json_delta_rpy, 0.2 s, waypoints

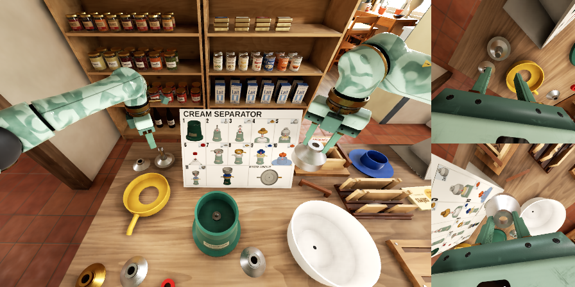R 458 -274 262, 0 1 -100, -64 -77 0, 39. L 570 235 167, -2 0 -100, -89 -45 2, 50. Base. Head 0 46. Camera 154 0 578, 70 0 -72, 0 -100 0

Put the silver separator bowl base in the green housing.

{"right": {"position": {"x": -0.3, "y": 0.1, "z": 0.5}, "rotation": {"roll": 0.1, "pitch": 0.0, "yaw": 0.0}, "grip": 0.00}, "left": {"position": {"x": 21.7, "y": -10.3, "z": -29.9}, "rotation": {"roll": -0.1, "pitch": -1.0, "yaw": 2.0}}, "base": {"forward": 0.0, "left": 0.3, "turn_left": 0.0}}
